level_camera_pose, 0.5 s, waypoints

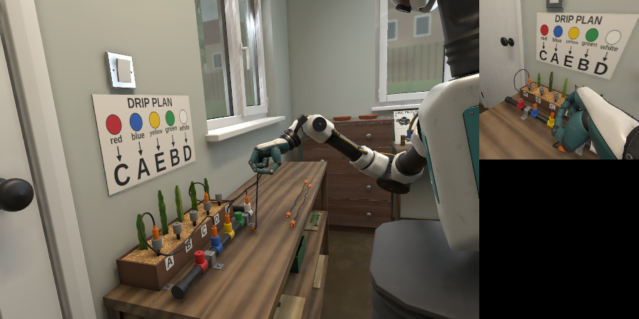R 46 208 839, -31 82 -48, -95 -25 19, 0, tips 20 40 105, 19 50 107, 7 45 63, -10 43 56, -22 42 51. Base. Camera 409, -1 18 98, 100 8 0
R512552460469582452405475519000t500500500i500500500m500500500r500500500l500500500 B500500500

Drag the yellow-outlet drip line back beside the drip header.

R511552455470581450405476519000t502524482i506478480
